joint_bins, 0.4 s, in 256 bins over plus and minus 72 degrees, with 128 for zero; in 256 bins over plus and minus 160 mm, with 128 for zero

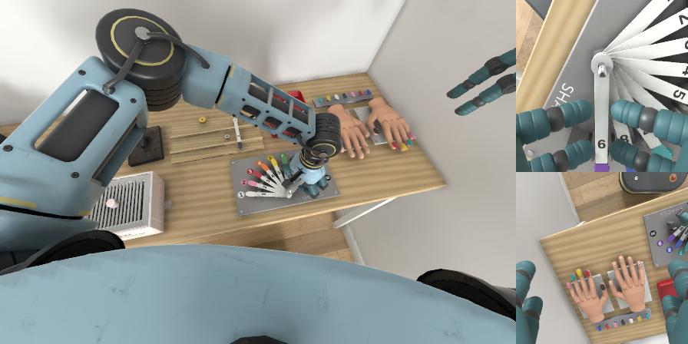R joints 3 132 11 108 -46 88 110, 385 -352 1163, 0 0 -100, 0 100 0, 112, tips 19 -66 131, 19 66 131, -19 66 131, -19 -66 131. L joints 99 -7 -117 90 -80 63 140, 357 -95 858, 0 0 -100, 67 75 0, 12, tips 19 14 109, 19 -14 109, -19 -14 109, -19 14 109. Torso joints 697. Base. Head 6 63. Camera 116 4 1377, 45 5 -89, 11 -99 0

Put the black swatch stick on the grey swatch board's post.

128 128 128 128 128 128 128 255 128 128 128 128 128 128 128 128 128 128 128 128 131 142 132 133 129 133 87 28 128 128 128 128 128 128 128 128 128 128 128 128 128 128 128 128 128 128
